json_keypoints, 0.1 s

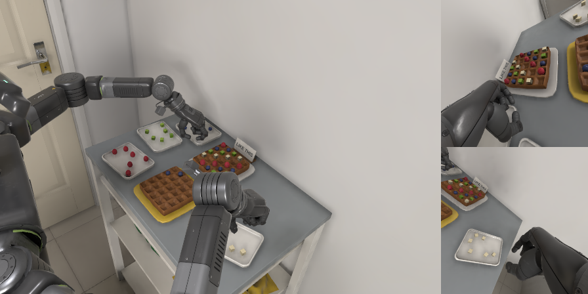R 492 -281 173, 0 0 -100, 98 18 0, 12, tips 15 27 125, 15 66 126, 6 44 74, -10 40 66, -22 39 60. L 627 196 41, 2 -2 -100, -75 66 -3, 8, tips 17 -31 106, 18 -63 108, 7 -43 74, -10 -41 66, -21 -39 59. Base. Camera 145 -672 827, 44 63 -63, 85 -53 6
{"right": {"points": [492.5, -281.8, 293.2, 476.2, -284.3, 173.3, 508.1, -278.5, 173.2], "thumb": [15.0, 27.3, 124.6], "index": [15.1, 65.8, 125.6], "middle": [6.2, 43.7, 74.2], "ring": [-9.7, 40.1, 65.9], "little": [-21.6, 39.2, 59.6]}, "left": {"points": [624.6, 198.7, 161.4, 617.0, 205.0, 41.0, 637.8, 186.9, 41.9], "thumb": [17.3, -30.8, 106.2], "index": [17.8, -63.3, 108.1], "middle": [6.6, -43.3, 74.3], "ring": [-9.6, -40.6, 65.6], "little": [-21.0, -39.3, 59.1]}, "base": [0.0, 0.0, 0.000]}

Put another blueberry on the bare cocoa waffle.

{"right": {"points": [492.5, -281.8, 293.2, 476.2, -284.3, 173.2, 508.1, -278.5, 173.2], "thumb": [15.2, 27.7, 124.4], "index": [15.3, 65.9, 125.6], "middle": [6.2, 43.6, 74.2], "ring": [-9.7, 40.1, 66.1], "little": [-21.3, 39.3, 59.8]}, "left": {"points": [662.0, 223.9, 147.1, 655.8, 231.8, 26.7, 674.1, 211.4, 27.5], "thumb": [17.2, -30.8, 106.2], "index": [17.3, -62.4, 108.0], "middle": [6.5, -43.5, 73.7], "ring": [-9.6, -40.5, 65.0], "little": [-20.8, -39.3, 59.2]}, "base": [-0.1, -0.1, 0.000]}
